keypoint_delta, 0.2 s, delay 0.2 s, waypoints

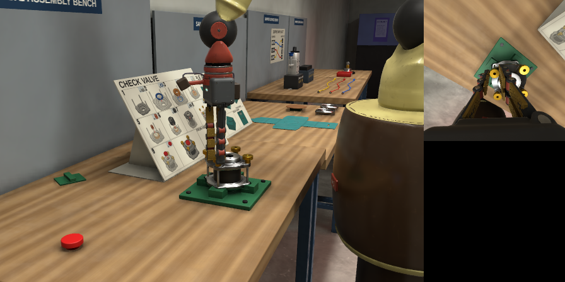R 14 275 913, 0 100 0, -26 0 97, 23. Base. Camera 390, 0 26 97, 100 0 0

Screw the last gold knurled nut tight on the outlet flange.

R500498501503501491496500512 B501500500
